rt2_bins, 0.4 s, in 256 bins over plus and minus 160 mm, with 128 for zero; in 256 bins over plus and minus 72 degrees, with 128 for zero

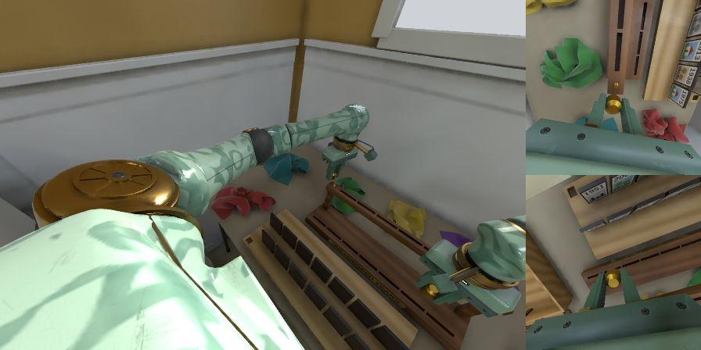R 471 -62 950, 0 0 -100, 12 99 0, 26. L 595 292 963, -1 0 -100, -99 16 1, 26. Base. Camera 108 66 1405, 45 58 -68, 79 -61 0

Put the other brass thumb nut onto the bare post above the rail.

0 186 81 138 128 129 118 252 128 128 128 128 128 128 255 128 128 128
